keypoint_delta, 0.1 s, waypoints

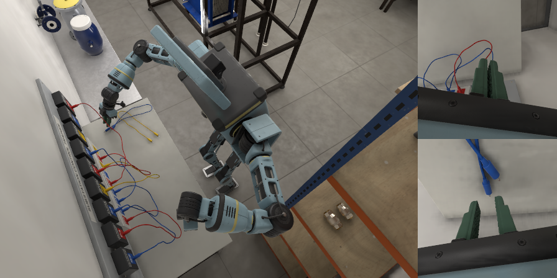R -629 1289 800, -34 87 -36, 73 1 -69, 24. L -80 987 183, -8 100 -1, 11 0 -99, 3. Base. Camera 2128, -1 88 47, 100 1 0

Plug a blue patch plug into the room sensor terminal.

R501500500500500500500500500 L498500500502501497501501505 B500500500
